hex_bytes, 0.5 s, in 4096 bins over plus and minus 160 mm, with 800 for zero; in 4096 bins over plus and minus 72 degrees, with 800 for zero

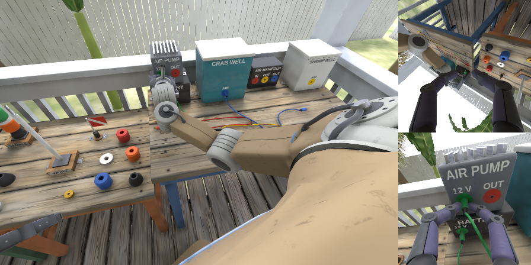R -153 392 663, -20 27 94, 97 19 16, 9, tips 0 -13 144, 0 12 146. L -257 322 83, 37 63 68, -81 57 -8, 27, tips 0 22 146, 0 -21 146. Base. Head -42 48. Camera 1378, 0 74 67, 100 0 0

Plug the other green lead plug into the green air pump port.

8057FE6448CB7C878DCB680075382E8008DF837800800800800800800C8E8008008008008008007FC802800800800
